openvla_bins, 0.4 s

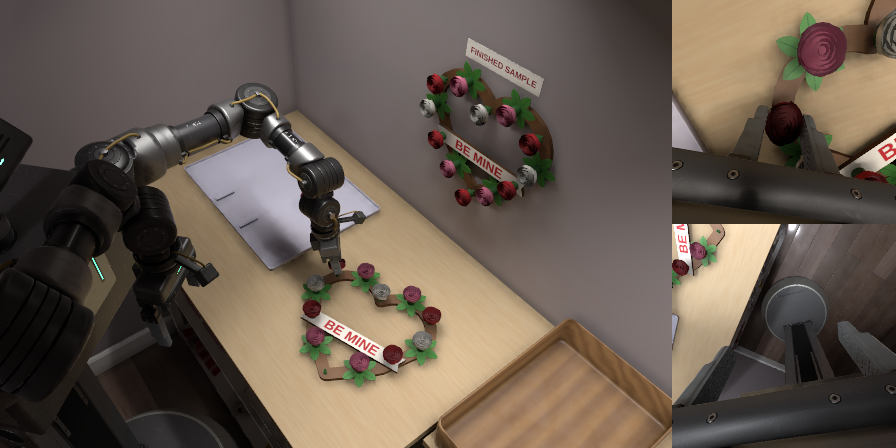R -257 139 940, 2 69 72, -22 71 -67, 110. L 2 100 1464, 19 67 72, 5 72 -69, 35. Base. Camera 1190, -2 -69 -72

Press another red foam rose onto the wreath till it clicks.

128 128 128 128 128 128 255 128 135 136 128 128 128 69 128 128 128
